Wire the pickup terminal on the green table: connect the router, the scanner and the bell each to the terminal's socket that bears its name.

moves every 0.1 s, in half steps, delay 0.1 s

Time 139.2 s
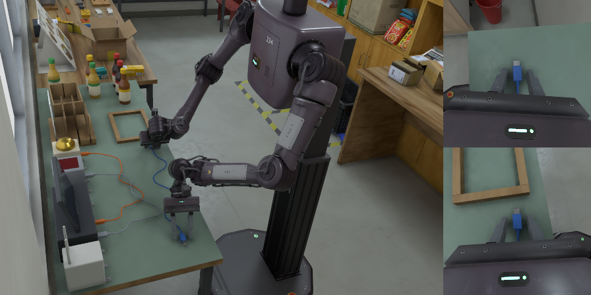C534 R449756617481579559595500531025e503683650 L491756492512578439402500481026e555683492

hold
hold
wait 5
R501470496500498500500 L501474498500502500500
R497446487500494500500 L498450496500506500500
R491452464500482500500 L488454490500518500500
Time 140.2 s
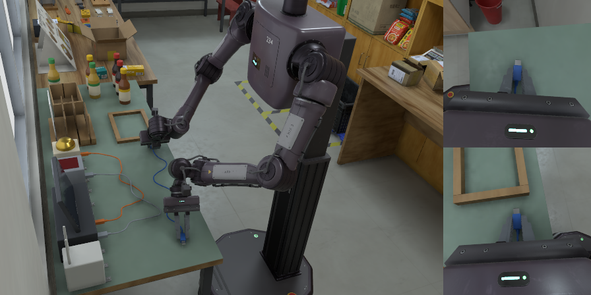C534 R449752616480579558594500533016e500680653 L491752492511578439402500482015e554681488

R484472440500468500500 L481470482500530500500
R482486428500462500500 L477484478500536500500
R483492426500462500500 L477492478500536500500
R482496428500462500500 L477496481499536502500
R482498428499462502500 L478498482499536502500
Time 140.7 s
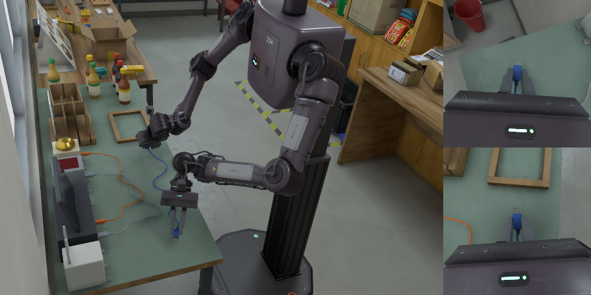C534 R444746599463578550580499560016e496679647 L485746487494579438401501511015e561680482

R482498428499462502500 L478498482500536500500e541518510
R482496428500462500500 L477498484502536501500
R482496428498462499500 L476498483500536503500
R483496426497460500500e509512466 L475496480499536502500
R484498428499460502500 L474496481500536500500
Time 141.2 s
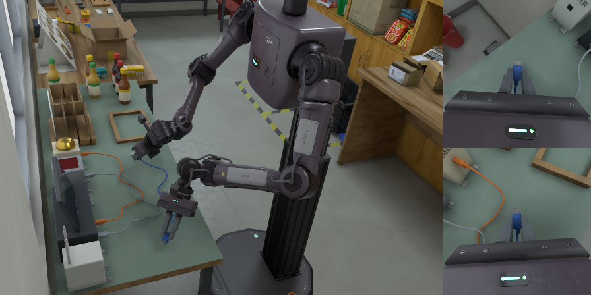C534 R438746579448579533554500584016e497682639 L478746482473578444410500544015e573684485

R484496428500462500500 L474498481500536500500
R483496426500462500500 L471496479499536502500
R486496426500462500500 L471496476499534502500
R484496428499462502500 L468496473502534501500
R484496428497462500500 L464496471502536501500
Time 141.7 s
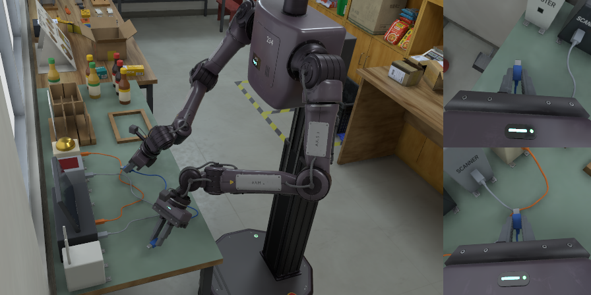C534 R434746559440579513520499598016e498684631 L469746475456578456430501571015e582685488

R486498426498462499500 L457496464500536500500e488506508
R487498427500462500500 L449496458500536500500e469504503
R486496429499462502500 L443496453500534500500e453496495
R484496428497462500500 L444496454500530500500
R486496426498462499500 L454498470500520500500
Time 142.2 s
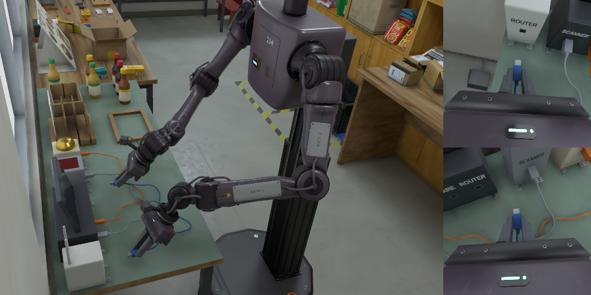C534 R429745538439579490484500599016e499684623 L456745463444578473457500590015e574685487

R483496432500464500500 L469500485
R478498454500476500500 L485498496500502500500
R476500475497490500500
R486500491
R496498502500500500500
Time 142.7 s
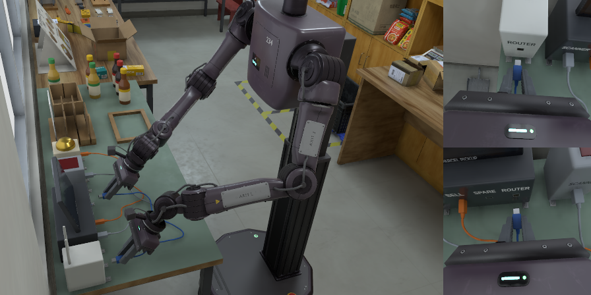C534 R424746524443579477463500593016e496681615 L450746460442578477463500593015e569684486

R502498504
hold
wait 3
R501498506
hold
hold
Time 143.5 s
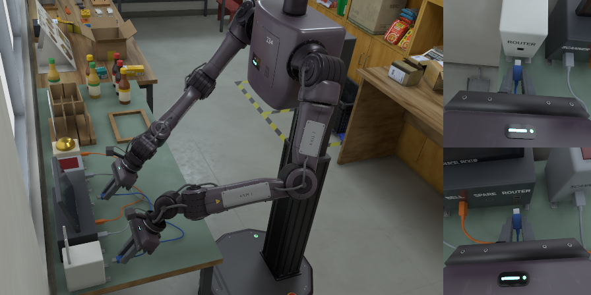C534 R423746524443579477463500593016e496681615 L450746460443578477462500593015e569684486

hold
R484500497 L484498500
R469500493 L468496495
R471498492e493488468 L468496495
R477498494e496490473 L475498495
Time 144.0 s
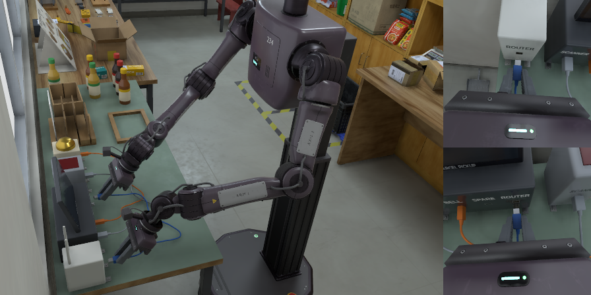C534 R419746523443579477463500593016e495679611 L445745459443578477462500593015e563683486

R479496494e492486472 L478496495
R472492493e488478467 L475496493
R460494485499500502500 L462494487
R456492484 L457492486
R462492487 L463490488
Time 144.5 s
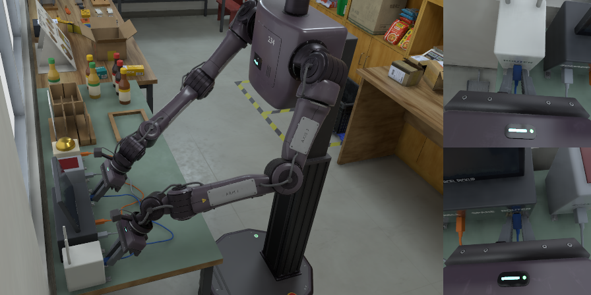C534 R415746521444580478463499593016e493675603 L441746457444580477463501593016e555680487

L463490488499500507500
hold
hold
hold
R466492488 L466492488
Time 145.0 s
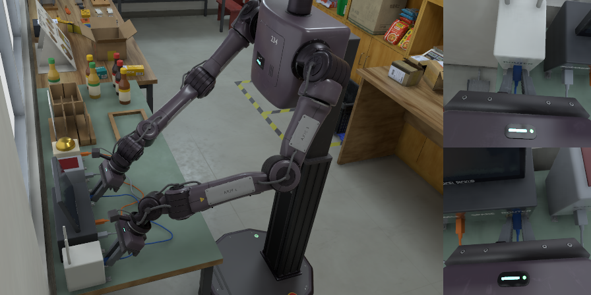C534 R414746521445581479463499593016e493674602 L441746457445580477463501593015e554680487

R478494492 L478494492
R491496498 L490496497
R497496500 L496496502
R500498503 L500496503
R500496503 Le502506507
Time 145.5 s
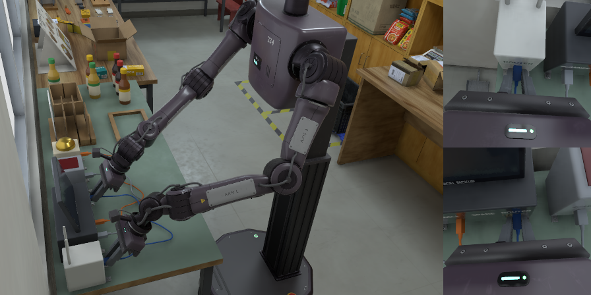C534 R414746521444580478463500593016e493677606 L441746457443579477463500593015e558681486

hold
hold
R500496503497500503517 L497496503499500502517
hold
L500496503
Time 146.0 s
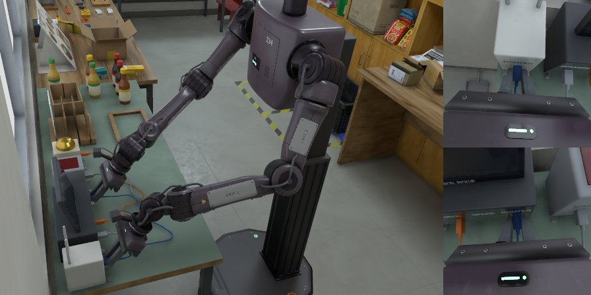C534 R415746521443579477463500593016e493677608 L441746457443579477463500593015e559682487

hold
hold
hold
R505496504 L505494504
R514482509 L515480507
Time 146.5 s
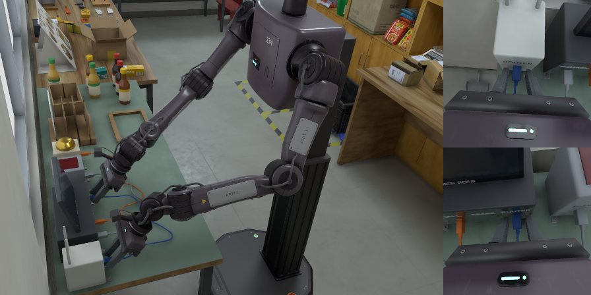C534 R415746521442578477463500593033e494678608 L441745457442578477463500593032e559682487

R527464514500500500510 L528462513500500500510
R543446520 L543446520
R553436523500500503527 L553436523500500503527
R558436524 L558436524499500504500
R558440524499500502524e514514543 L556438523497500503527e553508505
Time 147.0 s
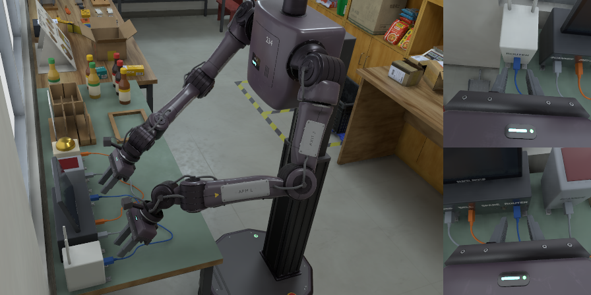C534 R425733526441578477463500593053e496682622 L451733461441578477463500593050e574684485

R548448521499500502500e511510534 L546448520499500502500
R536462516500500503500e504504524 L536460516
R520478511 L521478509
hold
hold
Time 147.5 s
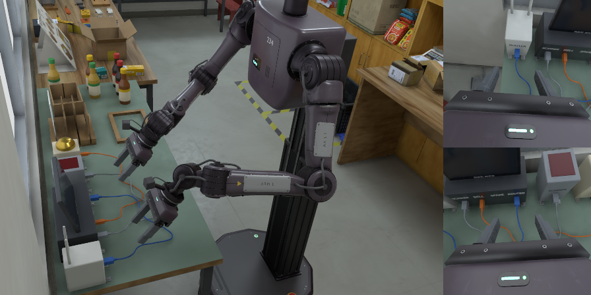C534 R434723530440577476462500593070e497683628 L461723465440577476463500593069e582685486

hold
R502498501
hold
hold
L502498504
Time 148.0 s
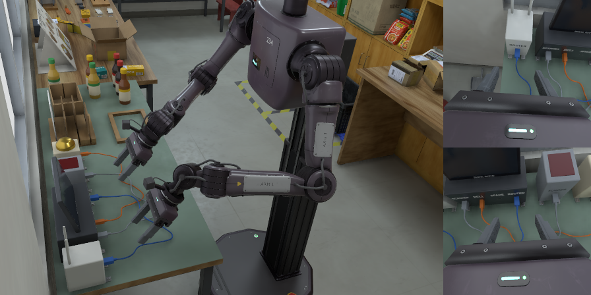C534 R434723529440577476462499593070e497683628 L460723465441577476463500593069e582685486

hold
hold
hold
hold
hold
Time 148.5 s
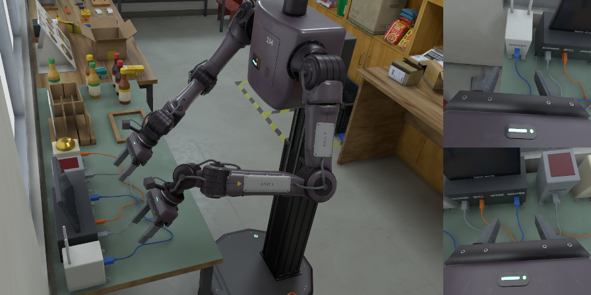C534 R434723529440577476462499593070e497683628 L460723465441577476463500593069e582685486

hold
hold
hold
hold
hold
